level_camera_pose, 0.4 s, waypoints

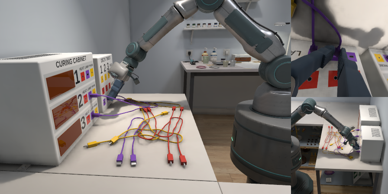R -175 261 847, -52 84 -17, -7 -23 -97, 13. Base. Camera 314, -1 30 96, 100 3 0
R456565462448584483493477403013 B500500500

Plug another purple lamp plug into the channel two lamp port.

R454565462447583483493476403000
